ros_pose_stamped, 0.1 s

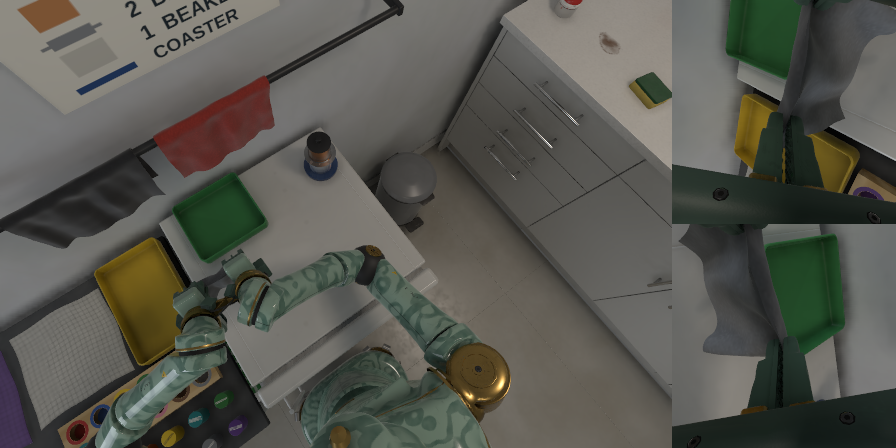R 562 8 1014, 67 4 -75, 75 1 67, 2. L 558 108 1014, 66 -6 -75, -75 0 -66, 5. Base. Camera 307 -72 1795, 25 -18 -95, -58 -82 0
right_pose: {position: {x: 0.5616, y: 0.0082, z: 1.0137}, orientation: {x: 0.653, y: 0.668, z: 0.264, w: 0.240}}
right_gripper: {position: 0.0021}
left_pose: {position: {x: 0.5580, y: 0.1077, z: 1.0136}, orientation: {x: -0.654, y: 0.668, z: -0.269, w: 0.232}}
left_gripper: {position: 0.0048}
base: {forward: 0.0000, left: 0.0000, turn_left: 0.000}

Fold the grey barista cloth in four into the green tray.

right_pose: {position: {x: 0.5645, y: -0.0036, z: 1.0091}, orientation: {x: 0.657, y: 0.664, z: 0.267, w: 0.238}}
right_gripper: {position: 0.0000}
left_pose: {position: {x: 0.5626, y: 0.0971, z: 1.0090}, orientation: {x: -0.651, y: 0.671, z: -0.269, w: 0.231}}
left_gripper: {position: 0.0057}
base: {forward: 0.0000, left: 0.0001, turn_left: 0.000}
